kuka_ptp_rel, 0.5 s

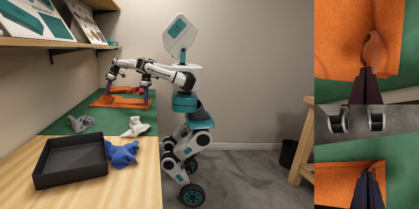R joints 102 4 -89 102 -79 89 -71, 337 55 51, 2 0 -100, 19 98 0, 2. L joints 108 -4 -111 46 -79 71 -131, 670 -3 95, 40 0 -92, 0 100 0, 2. Torso joints 223. Base. Camera 172 1336 443, 6 -95 -31, -100 -7 2

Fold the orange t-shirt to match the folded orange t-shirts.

R: PTP_REL {A1 -1.61, A2 2.81, A3 -1.84, A4 2.66, A5 -1.27, A6 -1.41, A7 3.77}
R: GRIP(0.0)
L: PTP_REL {A1 -4.41, A2 -5.43, A3 -2.09, A4 -2.55, A5 -3.26, A6 -4.34, A7 4.75}
L: GRIP(0.0)
